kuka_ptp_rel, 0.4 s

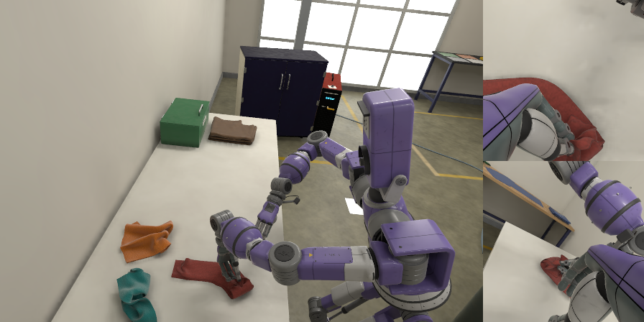R joints 96 74 -98 126 94 -16 -30, 401 -120 83, 15 31 -94, 40 85 34, 36, tips 15 21 124, 21 72 125, 4 72 125, -13 72 122. L joints 100 0 -89 50 74 -101 -6, 493 48 37, -47 70 -53, -29 44 85, 0, tips 15 -39 125, 22 -51 126, 7 -51 126, -12 -47 122. Torso joints 416. Base. Camera 531 742 991, -1 -84 -54, -99 -5 9

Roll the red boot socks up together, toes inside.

R: PTP_REL {A1 -0.06, A2 -0.02, A3 -0.02, A4 -0.06, A5 0.10, A6 0.04, A7 -0.14}
R: GRIP(36.4)
L: PTP_REL {A1 0.35, A2 0.38, A3 -0.40, A4 0.87, A5 0.42, A6 0.57, A7 0.54}
L: SET_thumb({thumb_x -3.2, thumb_y 31.4, thumb_z 15.6})
L: SET_index({index_x 2.5, index_y -24.6, index_z 9.1})
L: SET_middle({middle_x -0.9, middle_y -16.5, middle_z 4.3})
L: SET_ring({ring_x -0.5, ring_y -11.1, ring_z 0.0})
